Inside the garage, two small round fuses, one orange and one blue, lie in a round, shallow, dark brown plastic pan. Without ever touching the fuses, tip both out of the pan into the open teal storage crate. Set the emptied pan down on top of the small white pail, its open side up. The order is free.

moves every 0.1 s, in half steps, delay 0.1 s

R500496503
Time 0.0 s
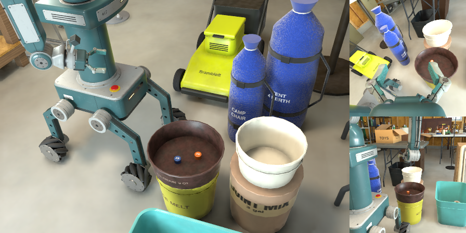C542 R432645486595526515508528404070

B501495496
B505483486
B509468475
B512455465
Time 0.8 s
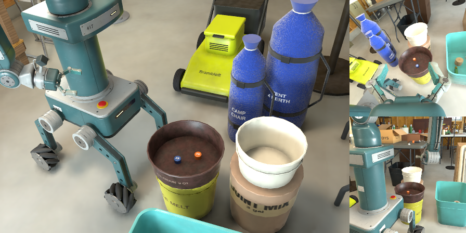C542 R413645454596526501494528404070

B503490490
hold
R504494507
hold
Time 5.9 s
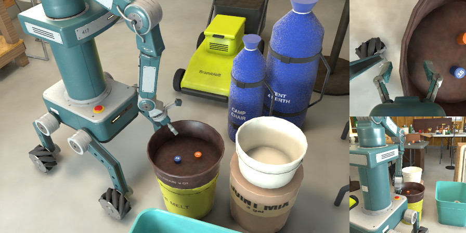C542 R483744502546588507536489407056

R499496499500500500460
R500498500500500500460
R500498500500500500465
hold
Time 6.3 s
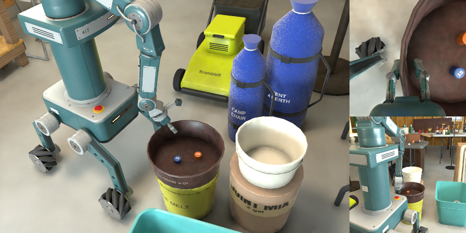C542 R483744502546589508537489408015

hold
hold
R500494500
R499480501
R496460501499500499500
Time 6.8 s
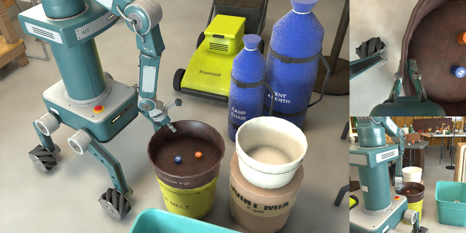C542 R483744502546589508536489407003

R494442494500504500500
R494430489503508500500
R497436483504510501500
R497450480504508501500
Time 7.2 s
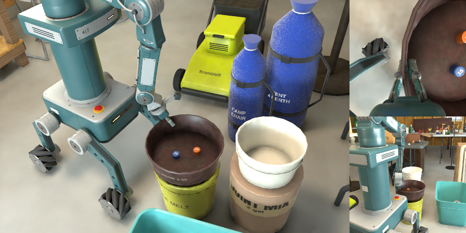C542 R482733501545589509533492406003

R498472487503506500500
R500488494
hold
R499496499494498497500
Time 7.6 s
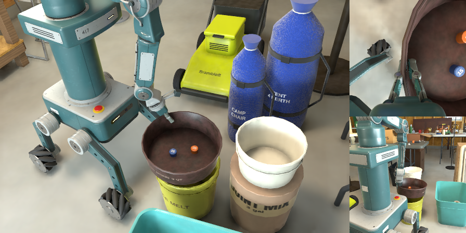C542 R482727499544589510529497404003

R499496499
hold
hold
hold
R503480480503510500500
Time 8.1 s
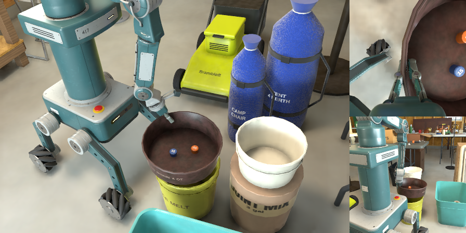C542 R481727499544589510530496405003

R505464457510520504500
R509450439517528505500
R510444429523534502500
R512438422524536501500
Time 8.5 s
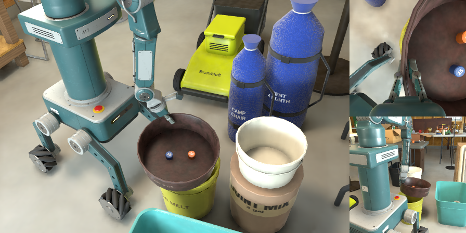C542 R483719489543589514513509401003

R513434418524538501500
R516430415524538498500
R517428416524538495500
R518430412524538495500
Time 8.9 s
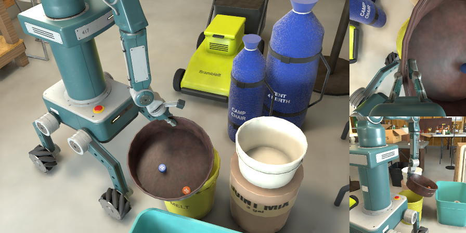C542 R486705471548585521486531406003

R518432406525538494500
R518438404525536491500
R518444404525534488500
R521446401525534485500
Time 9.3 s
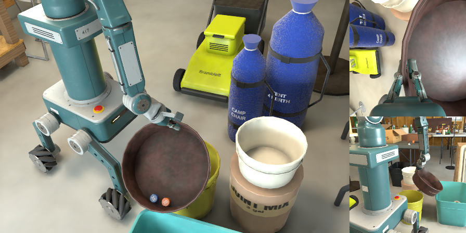C542 R490692450558577524464552422003

R523448399527534484500
R524450398525534483500
R524452395524534481500
R524452389524534478500
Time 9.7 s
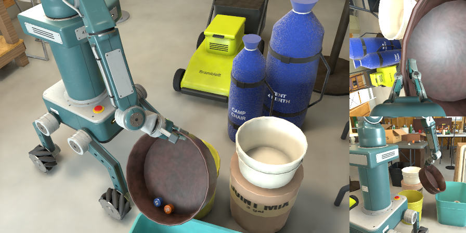C542 R495681428574563524455572447003

R524450386522534477500
R525448385519534477500
R525448385517536477500
R524446384514538477500
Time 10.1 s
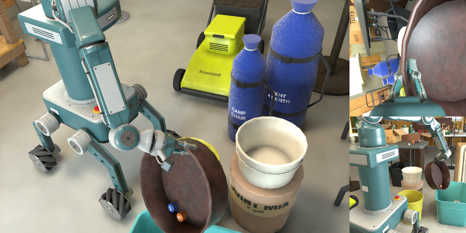C542 R501671403588546514459587473003

R522444385511538477500
R517442391510540476500
R506444399508544477500
R494448408505544477500
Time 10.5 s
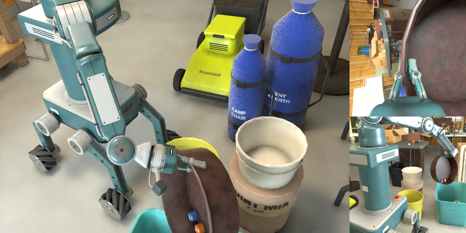C542 R505659378595529491471595492003

R482454421505542477500
R469466434505540472500
R457478447504538467500
R443494464502532463500
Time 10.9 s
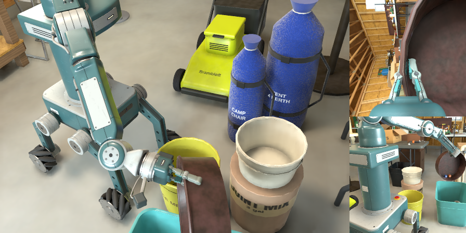C542 R500651362592511463489599503003

R433504477499528460500
R425514494497526460500
R422518505495524462500
R429516512495522468500
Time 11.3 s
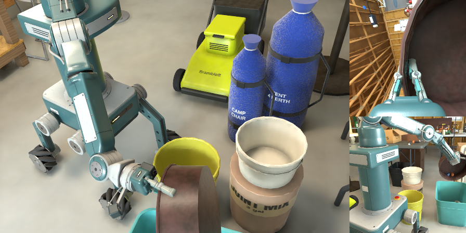C542 R485653357582485445519598502003

R442512516495518473500
R459504513495514482500
R473502510496508487500
R486496506498504493500
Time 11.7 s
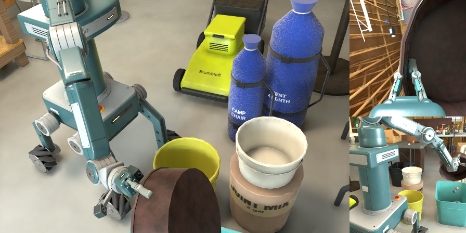C542 R473657359571470436535594495003

hold
R500494503500500497500
hold
hold
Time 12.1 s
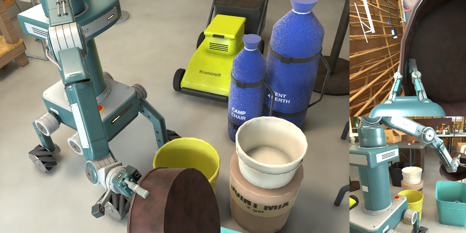C542 R472657360569469435536593495003

R514496514501492504500
R527500526503484511500
R537504539503480517500
R545506549503474523500
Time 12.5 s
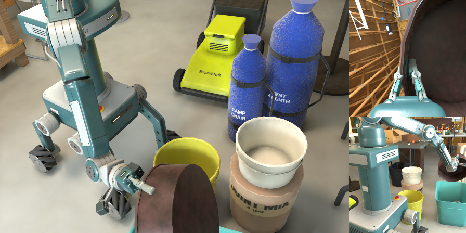C542 R476658363576476440530595500003

R550506554502470527500
R552508559499468530500
R553508563499468530500
R553508563498468531500
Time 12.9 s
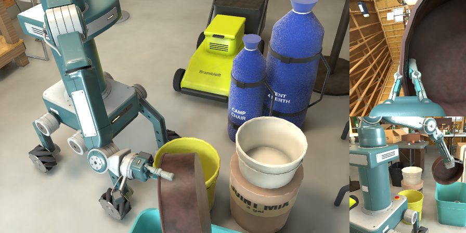C542 R487661375591496459507600505003

R552506564495468531500
R550506563493468530500
R552506564491468530500
R549506564488468530500
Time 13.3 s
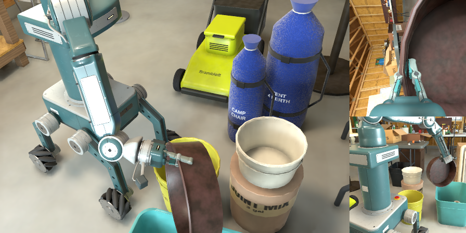C542 R499664389597518481481598500003

R548504566488468530500
R548506566488468530500
R546506564483468529500
R546504564482468527500
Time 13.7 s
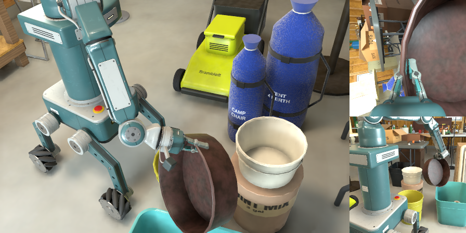C542 R510666403592539501461591483003

R545504566481468529500
R546504564478468526500
R545504566478468523500
R545504566476468522500
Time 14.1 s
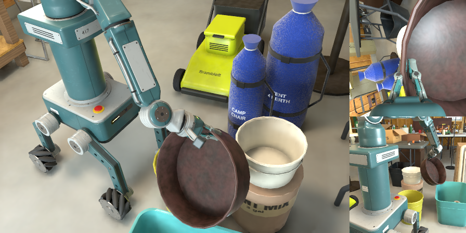C542 R520669418580559515451577458003

R543504564475470520500
R543504564473470519500
R545504566472468517500
R545506566471468516500
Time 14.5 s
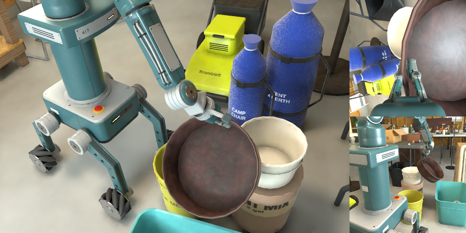C542 R530671432565573519454558433003

R545506566469468515500
R545508566469468515500
R546508567469468512500
R545510569468468508500
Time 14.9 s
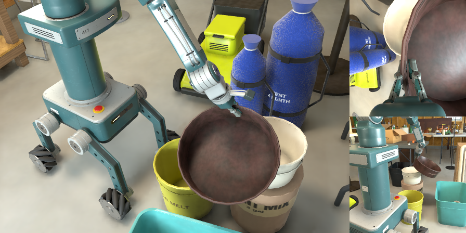C542 R541674447552584515468536412003

R543514570466468506500
R544518573468468505500
R546522576467466502500
R546530579469466500500
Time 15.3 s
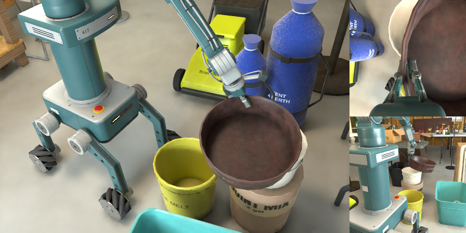C542 R551678463546588507490512401003

R544540579470468499500
R541544576473470496500
R531550560480474497500
R520550539489482497500
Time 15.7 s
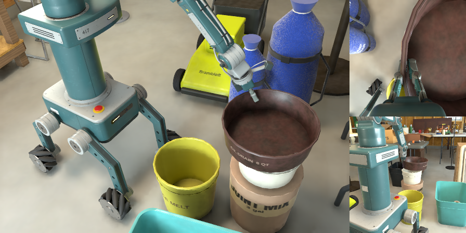C542 R561689480546589500515492401003

R509540517494492497500
R500528503
R497512497
hold
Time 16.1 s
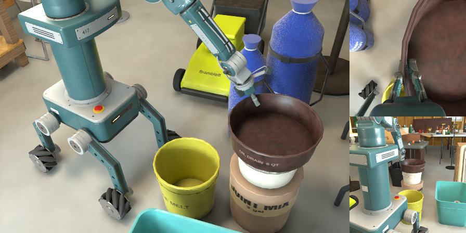C542 R563698484547588501521490403003

hold
R499496499499502499540
hold
hold
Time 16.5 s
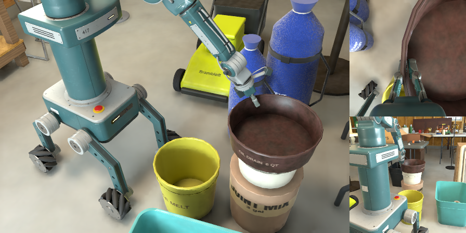C542 R563698484547589500520489403007

hold
hold
hold
R494492500
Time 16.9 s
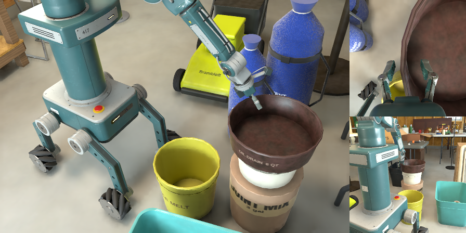C542 R563698484547588500520489403046

R486472500
R473448499
R459426499
R452412501500500503500
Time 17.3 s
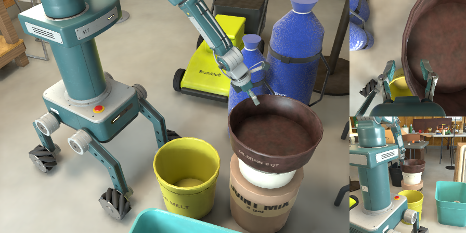C542 R559691484547588499520489403046

R452414501
R455424501
R466444501
R477462500
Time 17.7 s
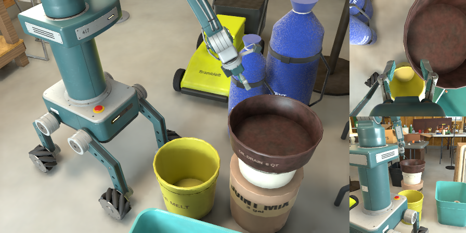C542 R550673484547588499520489403046

R486480500
hold
R496498501
hold
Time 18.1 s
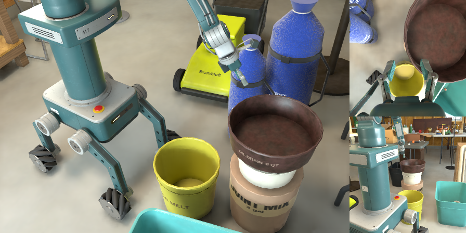C542 R548670484546589499520489403046

hold
hold
hold
hold
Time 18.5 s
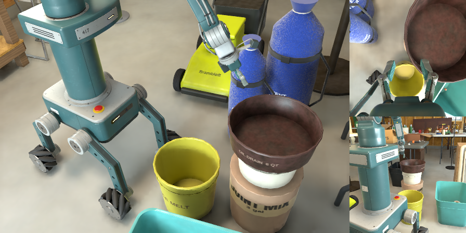C542 R548670484546589499520489403046

hold
hold
hold
hold
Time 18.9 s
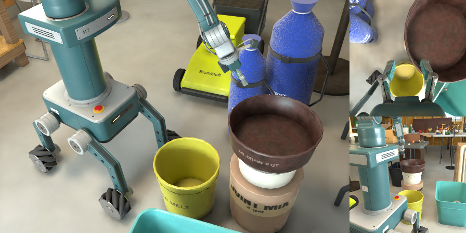C542 R548670484546589499520489403046

done
